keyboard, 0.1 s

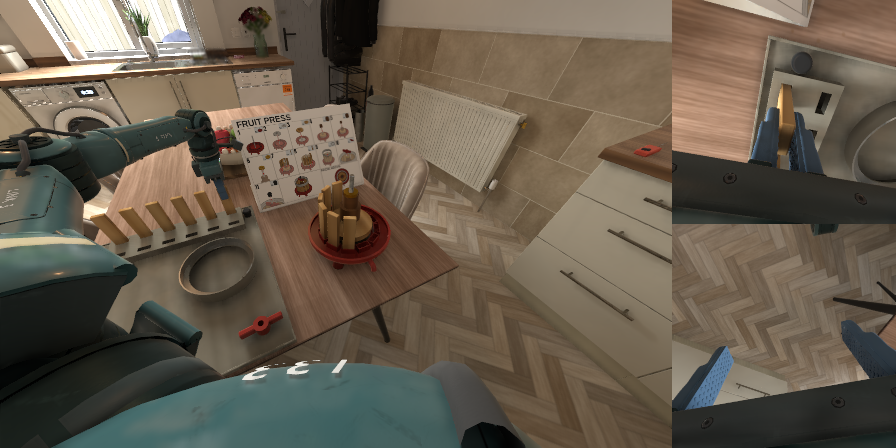R 447 163 33, 0 100 0, -90 0 43, 110. L -345 402 567, 1 100 0, 43 0 -90, 11. Base. Head 26 43. Camera 505, 0 68 73, 100 0 0

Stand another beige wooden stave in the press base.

L> a1 r9 x11
